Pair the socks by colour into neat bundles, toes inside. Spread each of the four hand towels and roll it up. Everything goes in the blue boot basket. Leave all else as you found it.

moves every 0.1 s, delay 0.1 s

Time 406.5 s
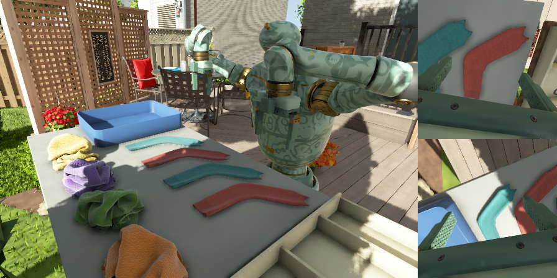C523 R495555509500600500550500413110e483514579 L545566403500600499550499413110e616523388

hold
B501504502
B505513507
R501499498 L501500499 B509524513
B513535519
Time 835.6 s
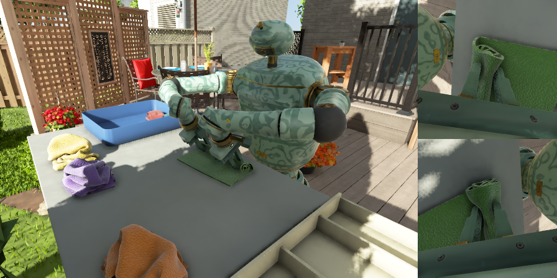C523 R500601467539585534566448554018e459551518 L526603434540585534433552447017e570546384

R497498498498501503513 L498498498497500503513
R497498498498501503500 L497498497497500502500
R497497497497500504510 L496496497497500503511
R495490496494500508500 L495490496494500508500
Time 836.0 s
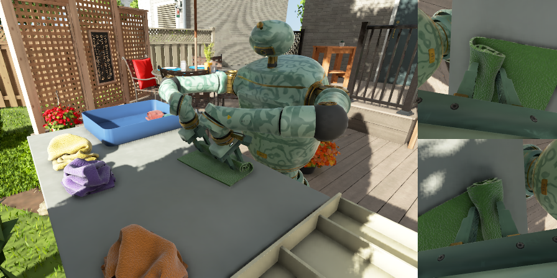C523 R498601466536588531569453554040e459550519 L524602432537588531431548445041e570544384

R494483495491500512507 L494484495490500512507
R498485498489500514500 L498486499489500514500
R503491502488500514508 L503492503489500514507
R505494504489499514500 L506494504488500514500
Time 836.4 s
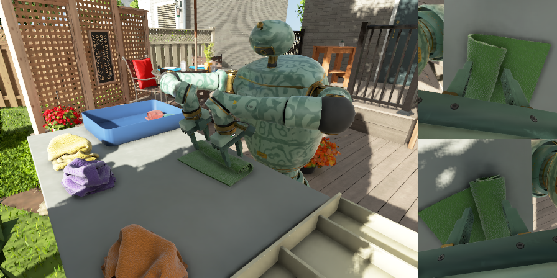C523 R497595465519597518576474559056e458544522 L523596431520596518424526440055e575539382

R506494504489499514507 L506494505488500514508
R506494505489500514500 L506493505489499514500
R506493505489500514507 L506493505489499514507
R506493504489499514500 L506493505489500514500e504493500
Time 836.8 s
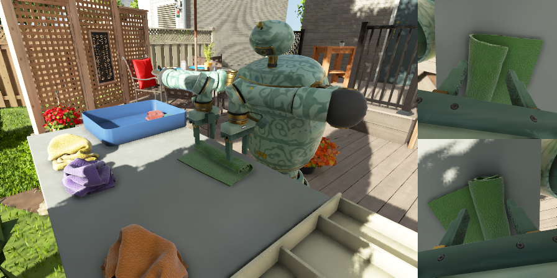C523 R499593466498600501578502562070e458540524 L525594433498600500422498437070e579534381

R506493504490499513500e502487499 L505493504490500513500
R503495503493500508500e502489500 L503496502494500508500
R501498501
hold
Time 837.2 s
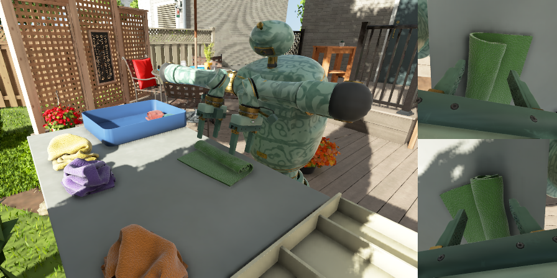C523 R501591468482598488576521561069e458536524 L527592434482598488424479439070e580533381

hold
R503509501500498502497 L501509501497500501497
R504518501499496503494 L501519502495500501496
R502521501499497503500 L500522502
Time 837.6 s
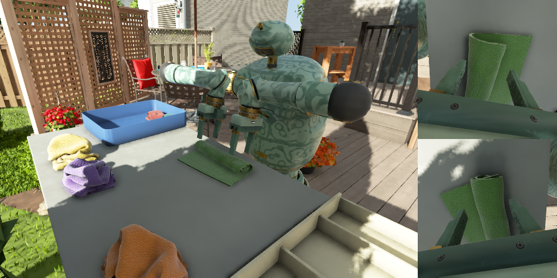C523 R501594468481597487575523562063e458538523 L527595435482597486424477439066e577534382

R500520501500499502497 L500520501
R500520500 L501519500
R500518499499500501493 L501517500500500500491
R498511499498500502500 L499511499499500501500
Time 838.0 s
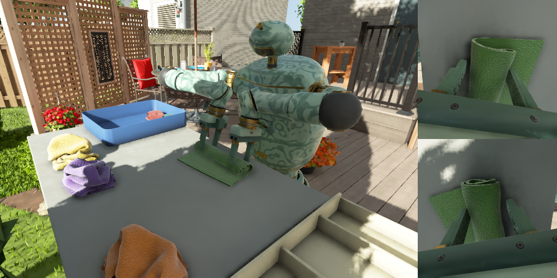C523 R501603468479597486573525564053e458543521 L527604435482597484424476440057e575540382

R498503499497500503492 L498503499498500503490
R498500498497500503500 L497500498497500504492
R497500498497500503492 L497501497497500504493
R497500497497500504500 L497501497497500503500
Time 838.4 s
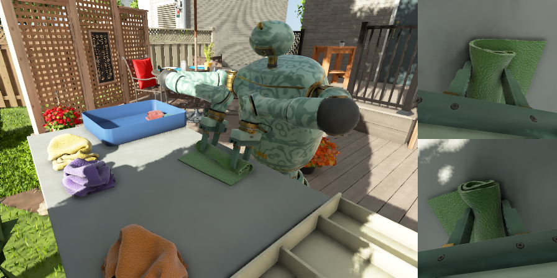C523 R501604467475595482572530562038e458543521 L526605434478596481425471440050e575541382

R497500498498500504494 L495501496497500503490
R497499498498500503500 L496500497498500503500
R498499498498500502494 L498499498498500503490
R498499498498500502500 L498499498498500503500
